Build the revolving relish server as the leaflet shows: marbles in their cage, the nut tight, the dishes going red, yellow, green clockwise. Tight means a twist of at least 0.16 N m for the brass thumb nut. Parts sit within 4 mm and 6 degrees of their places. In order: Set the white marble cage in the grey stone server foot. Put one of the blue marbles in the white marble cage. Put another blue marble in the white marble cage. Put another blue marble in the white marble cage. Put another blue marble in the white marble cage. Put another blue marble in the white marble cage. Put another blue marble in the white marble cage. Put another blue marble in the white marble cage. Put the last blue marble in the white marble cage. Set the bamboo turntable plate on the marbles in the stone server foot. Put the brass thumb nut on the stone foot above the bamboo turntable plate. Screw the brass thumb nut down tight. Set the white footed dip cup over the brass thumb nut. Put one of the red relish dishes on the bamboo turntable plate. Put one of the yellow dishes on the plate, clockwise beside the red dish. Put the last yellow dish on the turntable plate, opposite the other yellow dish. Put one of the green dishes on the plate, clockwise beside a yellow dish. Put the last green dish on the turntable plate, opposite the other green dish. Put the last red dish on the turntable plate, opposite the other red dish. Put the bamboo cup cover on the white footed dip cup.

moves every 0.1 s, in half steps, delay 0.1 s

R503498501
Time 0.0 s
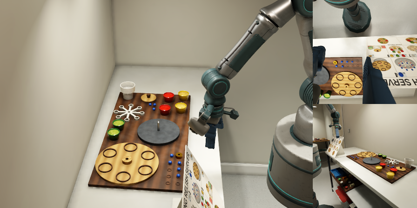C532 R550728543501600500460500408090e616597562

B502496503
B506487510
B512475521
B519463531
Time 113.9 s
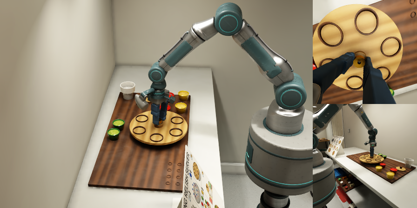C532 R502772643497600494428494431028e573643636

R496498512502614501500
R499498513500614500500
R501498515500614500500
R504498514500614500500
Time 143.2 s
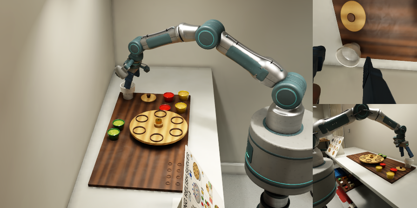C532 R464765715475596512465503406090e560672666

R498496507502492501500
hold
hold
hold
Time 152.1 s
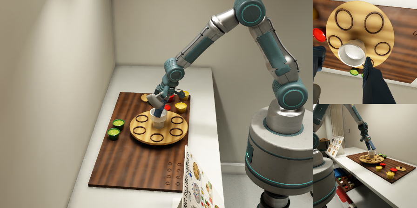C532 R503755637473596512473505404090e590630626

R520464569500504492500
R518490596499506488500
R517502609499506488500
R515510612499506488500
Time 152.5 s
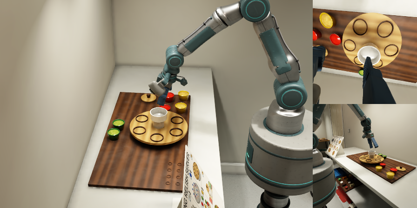C532 R507749651480597512470506405090e595627631

R516510612501508487500
R517512611500508485500
R516512612501506487500
R515514612501506487500
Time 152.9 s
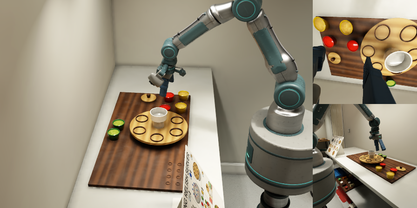C532 R510752674489599511467507406090e591631641

R515516610500508487500
R513526607500508487500
R513536603501506489500
R513552592501506489500
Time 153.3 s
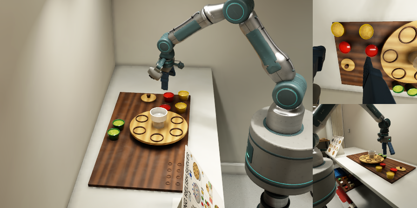C532 R512756697499599510463509408090e585638652

R511564578501506491500
R508570552
R504562530501502497500
R503542509
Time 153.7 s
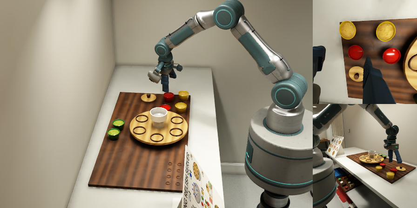C532 R514770711504599510461511409090e578648663

R503522501502500499500
R501506497
R501500497
hold
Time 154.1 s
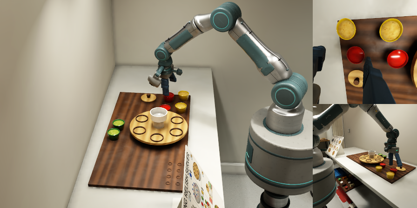C532 R514774712505599510460511409090e575652666

hold
hold
hold
R502496495
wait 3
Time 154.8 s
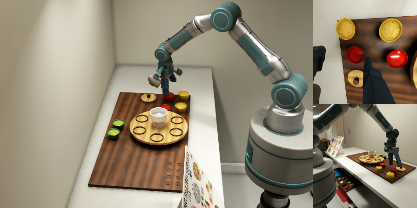C532 R514774712505599510460511409090e575652665

R502518499500500500479
R503540501
R505550502
R505540502
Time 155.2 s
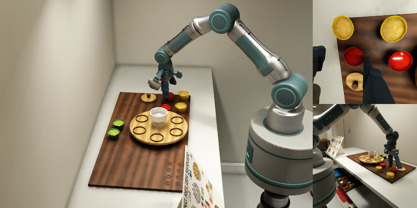C532 R514780712505599510460511409085e574654667

R505528502
R503518501
R502510499
hold
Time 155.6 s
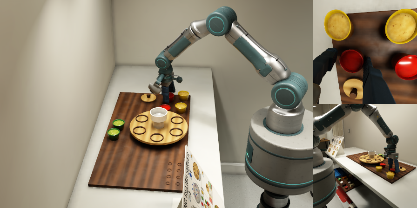C532 R515786713505599510460511409069e572658669

hold
hold
R503496501500500500460
R503496503500500500460
R503496501500500500460
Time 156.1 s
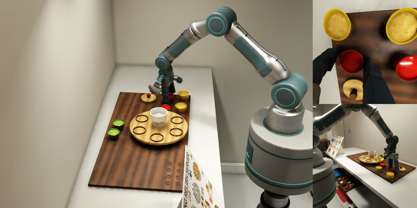C532 R515786713505599510460511409069e571658669

hold
hold
hold
R502498499501500502460
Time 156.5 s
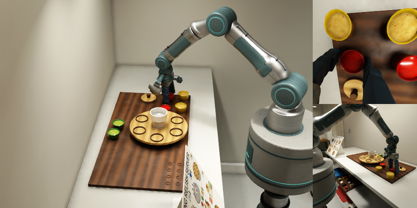C532 R515786714505599510460511409057e572658669

R504498499501500502490
R501498497500500500490
R501498497500500500490
R501498497
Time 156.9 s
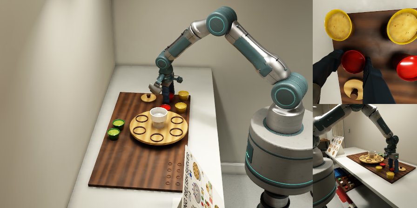C532 R515786714505599510460512409055e572658669

hold
R501494497
R499476490500504500500
R497452480500510500500
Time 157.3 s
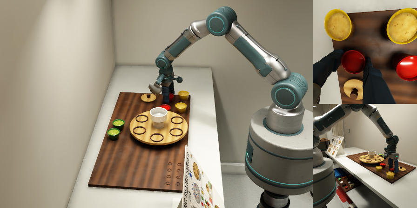C532 R515786713505599510460511409055e572658669

R490442455500520500500
R482446432500530500500
R476458421500538500500
R476466418500538500500
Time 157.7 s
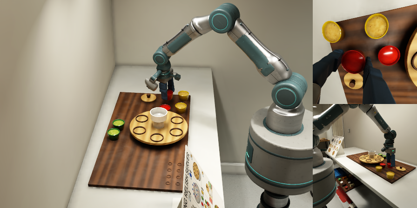C532 R512776703506599510446511417055e573652663

R476474419499538498500
R477474419500538500500
R476474419500540500500
R477474417500540500500
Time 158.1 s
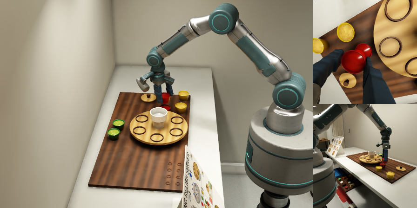C532 R507771687509599508425512435055e572650654

R477478419500538500500
R477486423499536502500
R482502439499528502500
R488518458498520499500
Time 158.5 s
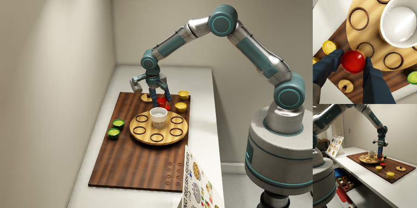C532 R502767671511599505410512458055e570649647

R495522479498510499500
R499514493
R503504499
hold
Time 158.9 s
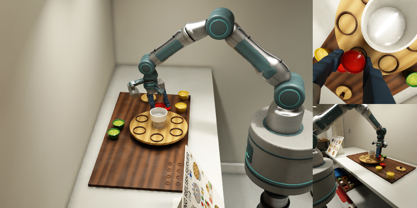C532 R500771668512599503408512463055e567651645

hold
R503496499
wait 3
R503496499
hold
hold
R503506499502500501500
R504514500
R503516499502500501500
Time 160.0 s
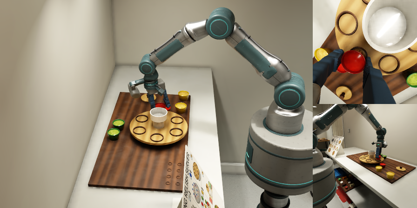C532 R501772668512599504408512463055e567651645

R502510501
hold
R503498499
hold
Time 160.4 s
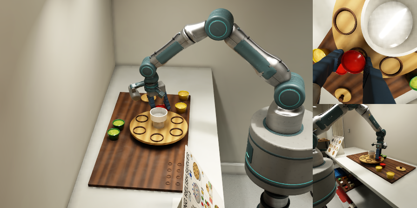C532 R501775668511599504408512463055e566652645

hold
hold
hold
R499498497500500500512
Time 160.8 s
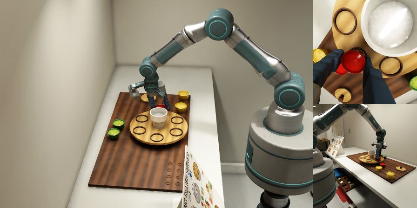C532 R501775668511599504408512463055e566652645

R497498496
hold
hold
hold
